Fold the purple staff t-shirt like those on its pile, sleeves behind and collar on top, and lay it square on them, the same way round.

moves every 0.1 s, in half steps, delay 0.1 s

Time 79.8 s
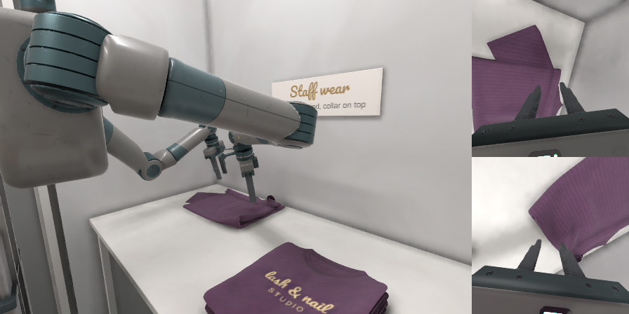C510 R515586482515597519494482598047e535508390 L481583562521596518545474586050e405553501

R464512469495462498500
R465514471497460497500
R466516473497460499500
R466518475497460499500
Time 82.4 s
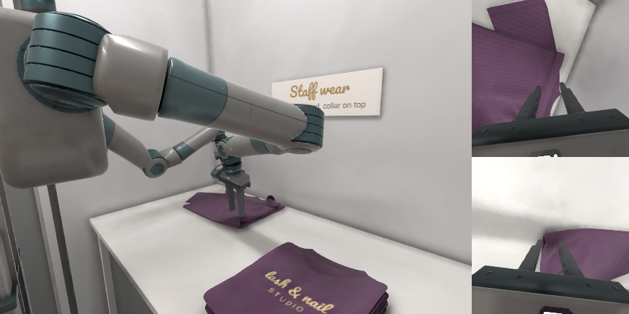C510 R500596471505598521434488574044e537510385 L495582551522596516534477591050e411550501

L590498413489472494500e549468498
L591500409489468494500e552466497
L587502404488466496500e552462497
L582506401488462498500e554458496
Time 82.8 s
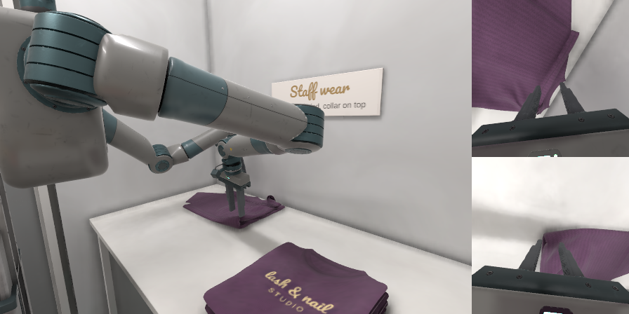C510 R500596471505598521434488574044e537510385 L510583537522597515517482597050e418545500

L574506404488460498500e554456496
L566510405491458499500e554456494
L556512413492456501500e551456493
L548516419494456500500e550458491
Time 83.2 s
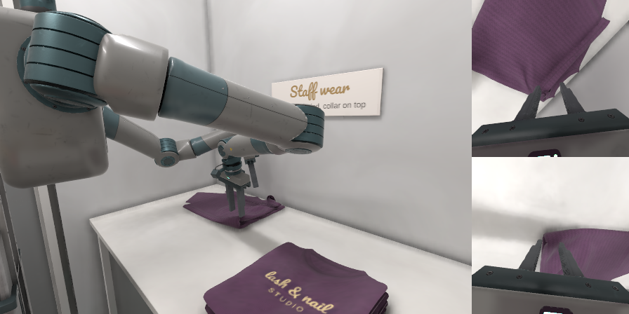C510 R500596471505598521434488574044e537510385 L523584522519597514495487599050e427539500

L541516428496454500500e548456492
L531516436498454501500e546456491
L524516446498454501500e543458490
L519516454500456500500e541460488
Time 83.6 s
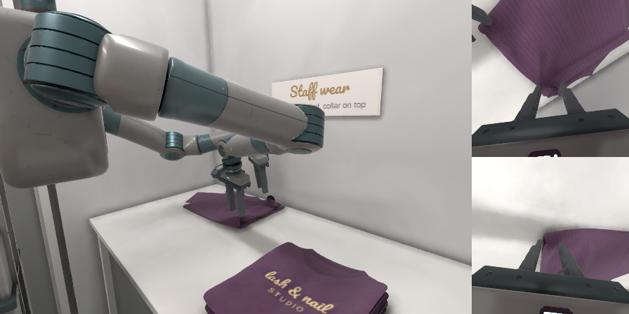C510 R500596471505598521434488574044e537510385 L529587510514598516469489594050e434532498

L512514465502458499500e537464490
L509514473502462499500e532468489
L505510481504466499500e529470491
L503508486504470499500e526474490
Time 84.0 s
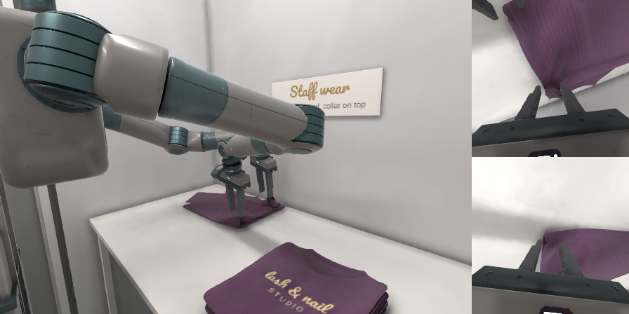C510 R500596471505598521434488574044e537510385 L532590505510597520448488584050e440526497

L501506491504474499500e522478491
L500506494502480499500e519482493
L499502496502486499500
hold
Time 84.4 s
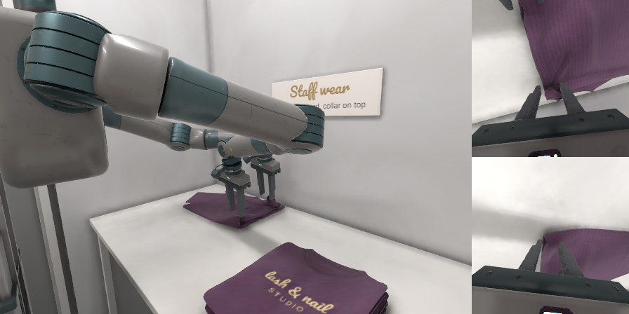C510 R500596471505598521434488574044e537510385 L532592503507597523436486576050e443522496

L497498497500496500500
hold
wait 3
L497498499
L496500500
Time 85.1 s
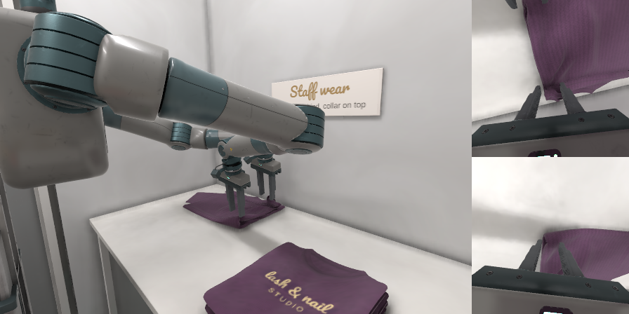C510 R500596471505598521434488574044e537510385 L532592503506597524434486574050e443522496

hold
hold
hold
R498502501 L500502500
R500506500 L501506502
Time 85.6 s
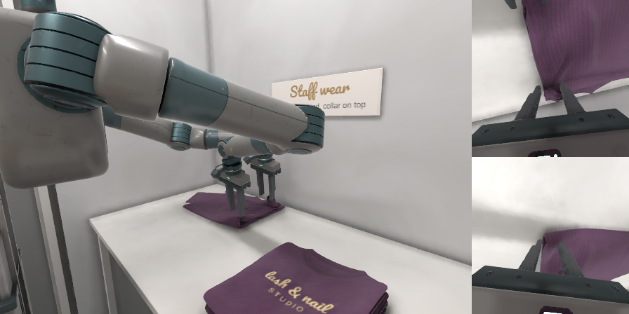C510 R500596471505598521434488574044e537510385 L532592503506597524434486574050e443522496

R503512501 L501514504
R503516501 L501522504499498503500
R503522503 L503530503
R503528501 L504538505497498503500
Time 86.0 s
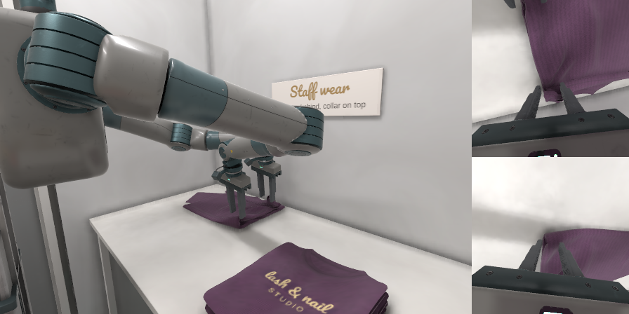C510 R500598471505598521434488574044e537511385 L533595504505597523434486574050e444523495

R503532501 L504542505
R500534500 L501542504
R497532499 L500538500
R497526499499500498500 L498532501500500500500
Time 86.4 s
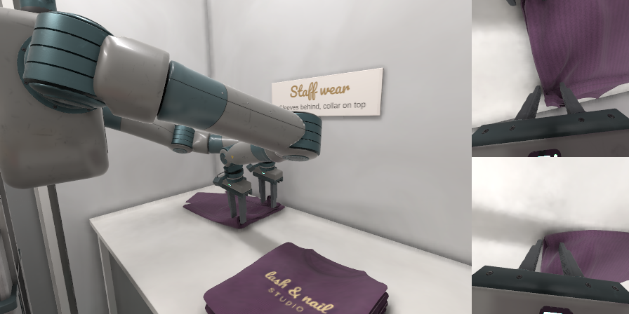C510 R501604471505598521434488574044e536514385 L534602505504597522434486574050e446524491

R497518499 L497524499
R497512499 L497518499
R497508499
hold
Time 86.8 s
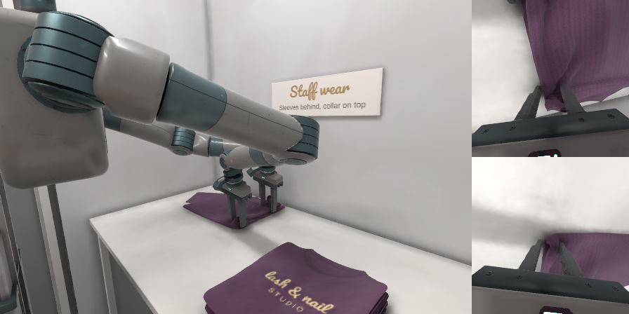C510 R501607471505598520434488574044e535516386 L534607505504597522434486574050e447526489

hold
L497498499
hold
hold
hold
hold
R498498501
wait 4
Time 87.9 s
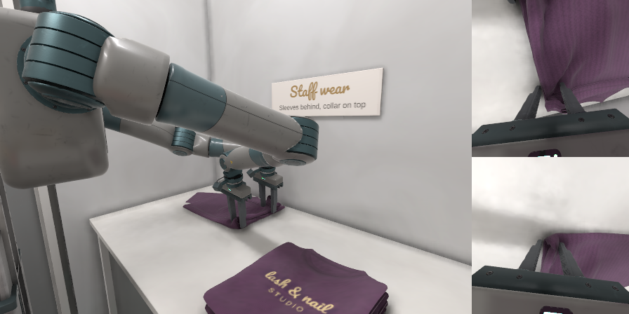C510 R501607472505598520434488574044e535517386 L534607505504597522434486574050e447526488

R497500499
R497502499 L497500499
R497504499 L498504501
R498504501 L498506501
R498504501 L498508501
R498506501 L498506501
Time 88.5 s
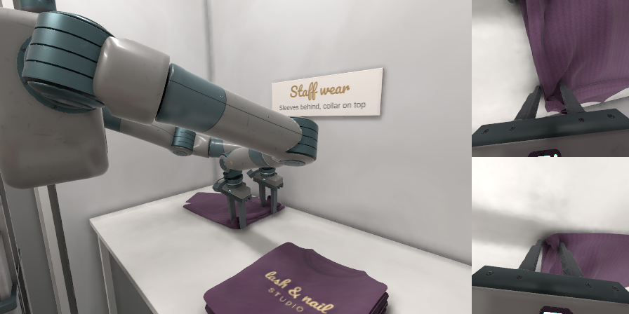C510 R501608472505598520434488574044e534517386 L534608505504597522434486574050e447526488

R498506501 L496508501
R498506501 L498506501
R500504500 L498506501
R500504500 L498506501
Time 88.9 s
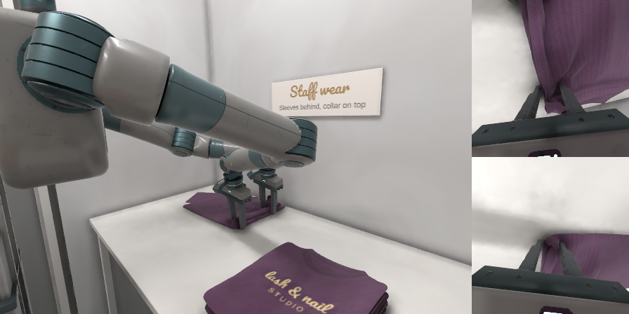C510 R501609472505598520434488574044e534518386 L534610505504597522434486574050e447527487

L498506501
L498506501
hold
R498502501
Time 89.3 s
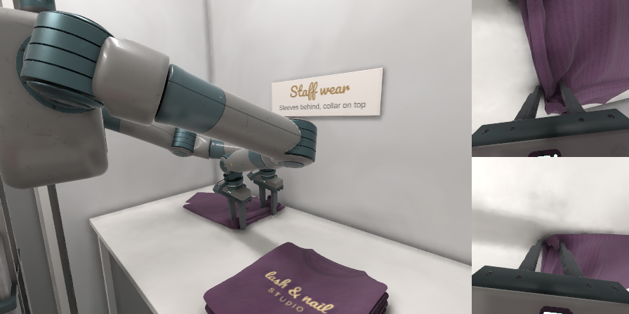C510 R501610472505598520434488574044e534518386 L534610506504597522434486574050e448527486

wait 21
R499500498
hold
hold
hold
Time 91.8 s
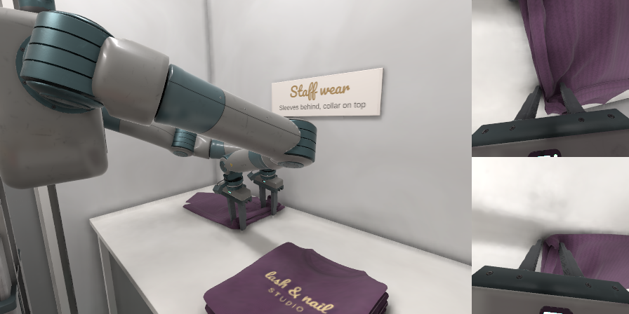C510 R501610472505598520434488574044e534518386 L534610506503597522434485574050e448527486

hold
R498500501500500500500 L496502501
R496502501501500502497 L494504502502500499496
R497502503 L493502505503500501500
R497502503503500503497 L493502505503500503494
R497502503 L493502505
R497502503503498503496 L493504503503500501496
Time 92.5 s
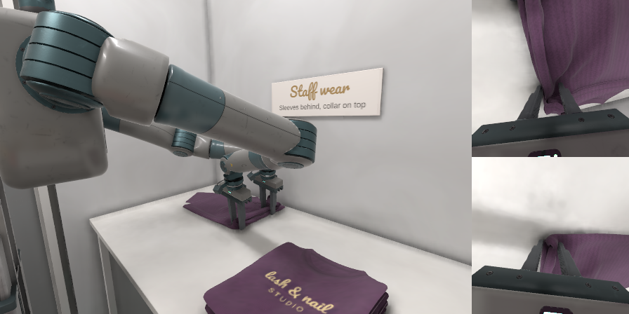C510 R500610473504598521434487574038e534518386 L534610506502597524434484573043e448527486

R495502504503498503500 L491504506503500501500
R495502504503500503497 L493504505503500503496
R494502502503500503500 L491502506503498503500
R496502501503500503496 L493504505503498503495
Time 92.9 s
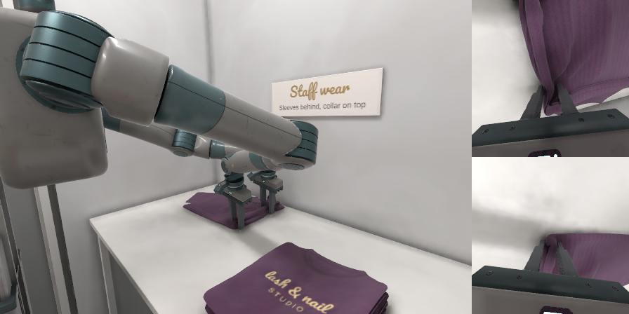C510 R500610473502597523434484573031e534519385 L533610507501597525434482573035e449527485

R495502504 L491504506
R495504504503500503497 L493504505503500501496
L491502506503500503500
R494504502503498503496 L491504506503500503495
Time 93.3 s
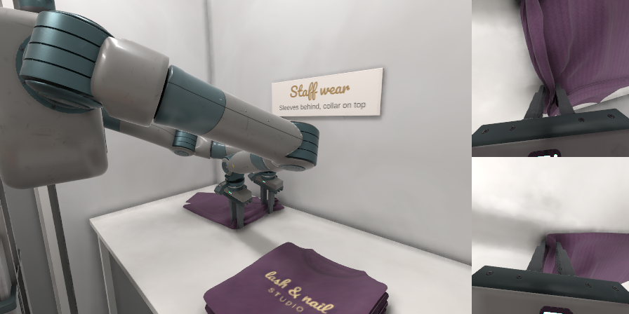C510 R499610474501597525434481573025e534520384 L532610508499596527434479572027e450526485

R494502502503498503500 L491504506503498503500
R494504502503498503496 L491504506503498503496
hold
R494504502501500502491 L493506503503500501490
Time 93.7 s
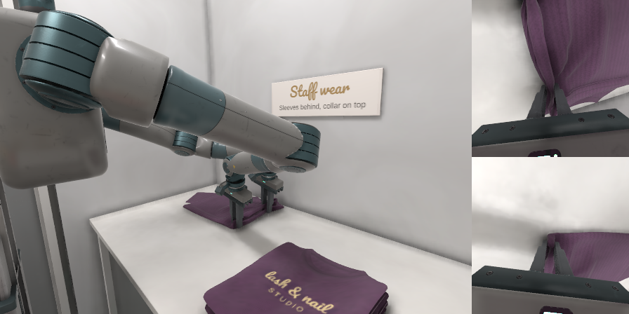C510 R499610475499596527434479572018e535520383 L532610508497596529434477571020e451526484

R496504500500500500491 L493506503500500500490
R497506499500500500494 L494508500500500500494
R497504499500500500495 L494506500500500500494
L494506500500500500495
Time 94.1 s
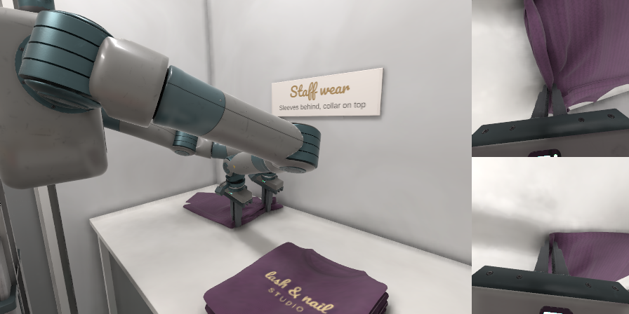C510 R499610475498596528434478572008e535520383 L532610509497595530434476571010e451526483

L494508500500500500495
R497506499
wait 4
R497500499497500499500 L494502500497500499500
R495494498 L494496500
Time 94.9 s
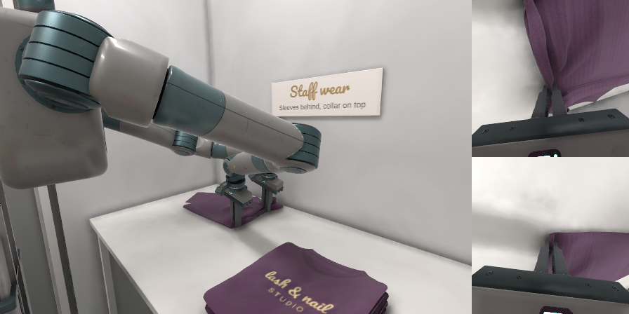C510 R499610475498596528434477572008e535520382 L532610509497595530434475571009e451526483

R495484498497500497500 L491486499497500497500
R492474497497500497500 L490474497497502497500
R490460495496502495500 L488460496496502495500
R487450494495502493500 L488450496496502495500
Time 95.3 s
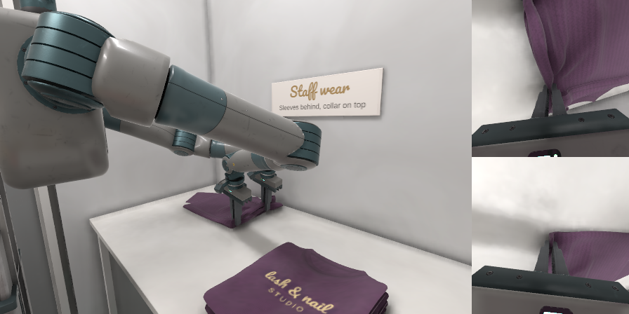C510 R498607475499596527434479572008e535519383 L531607509498596529434477571009e448526487

R487442494495502493500 L488442496495502493500
R487440494495502493500 L489440494495502493500
R487442494493502494500 L488440496495502493500
R487442494 L490442495495502493500
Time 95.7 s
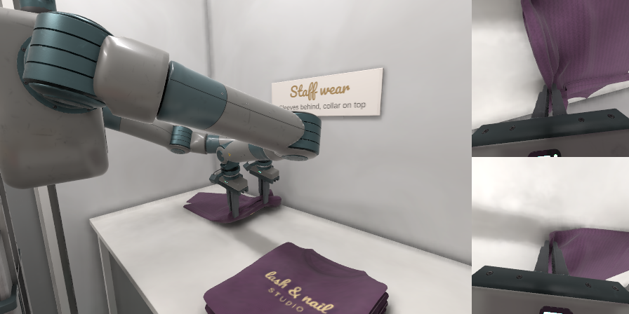C510 R497598474503597525434483573008e536514386 L529599508502596526434482573009e443525494

R490450495494500496500 L490448495496502495500
R491456495496500495500 L492454497496502495500
R493468494 L494464496
R494474496497500497500 L495474498
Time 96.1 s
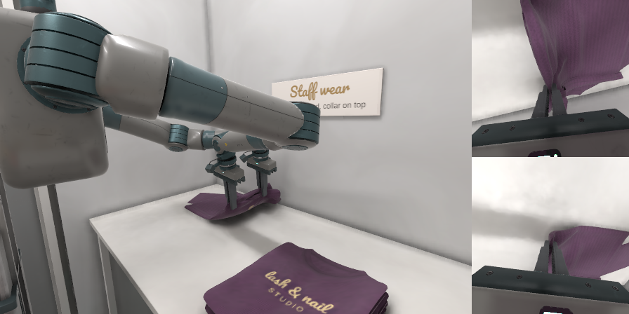C510 R495591474506597522434487574008e536508388 L528591508505597524434485574009e440524499

L497484497499502498500e500490506
hold
hold
hold
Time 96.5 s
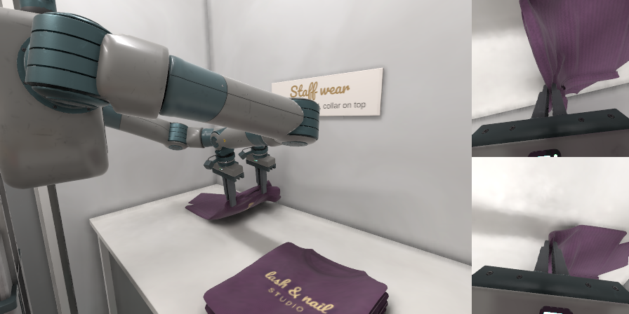C510 R495588473507598521434489574008e536506390 L528588507506597524434486574009e439522501

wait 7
R496490495 L497492497499500498500
R495482493499500498500 L495484493
R491468488 L491472488499500496500
R485458484497500497500 L489460483497500497500
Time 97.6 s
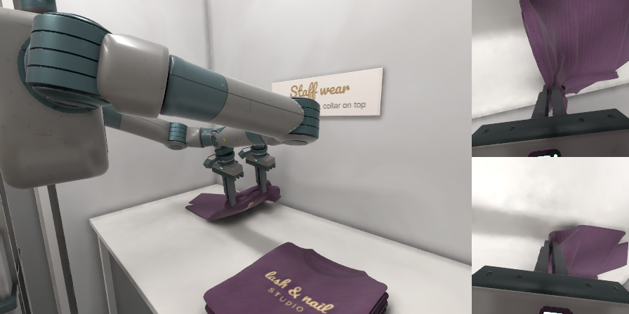C510 R495587473507598521434489574008e536506390 L527587507507597523434487574009e438522502

R481442479496502495500 L485446478496500495500
R480432476496502495500 L483436472495500493500
R477424475494500496500 L482430471494500491500
R478422472494500496500 L481430469494500491500
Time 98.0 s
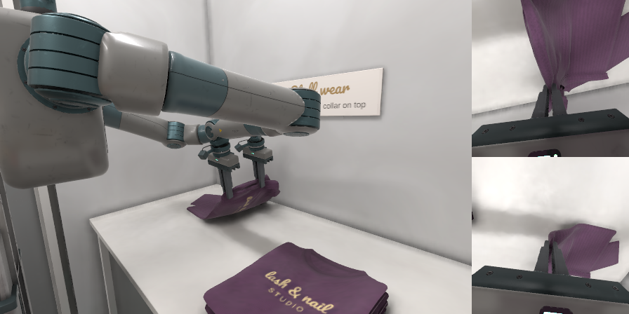C510 R492578470509598519434491575008e537501391 L525579503510597521434491574009e436521504

R480430476494500496500 L483434472495500493500
R483440479496500495500 L486442475496500495500
R486454482497500497500 L490456480497500497500
R490466487497500497500 L492468486497500497500e498486507
